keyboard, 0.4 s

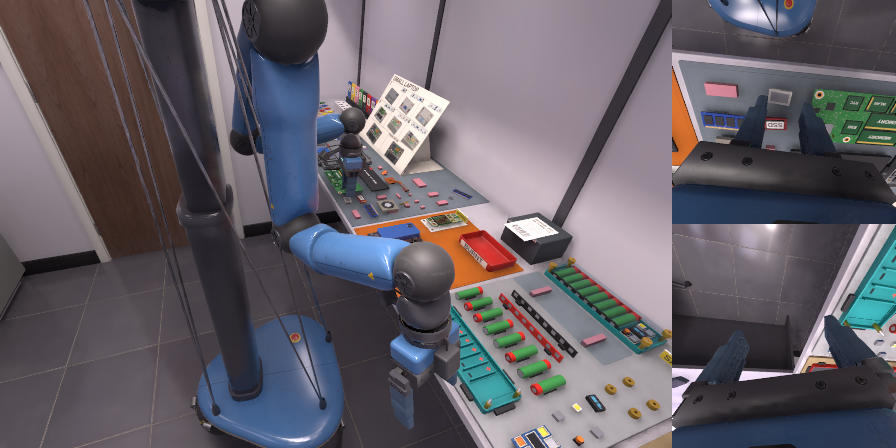R 155 513 269, 16 97 -20, 78 0 63, 94. L 57 554 957, 0 100 1, -24 -1 97, 40. Base. Camera 602, 2 59 81, 100 -3 0

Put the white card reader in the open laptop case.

L> d1 f5 s5
